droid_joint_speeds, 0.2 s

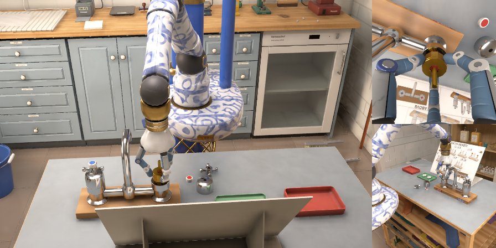R joints 26 33 16 93 -10 55 -89, 542 -125 948, 1 0 -100, 15 99 0, 34, tips 0 -25 145, 23 13 145, -21 12 145. Torso joints 531. Base. Camera 1412 -103 1616, -86 5 -51, 6 100 -1

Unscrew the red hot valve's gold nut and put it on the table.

[0.07, 0.04, 0.10, -0.04, -0.07, 0.04, -0.44, 0.85, 0.000, -0.070, 0.026, 0.096, 0.054, 0.050, -0.099, 0.047, 0.050, 0.000, 0.000, 0.000, 0.00]
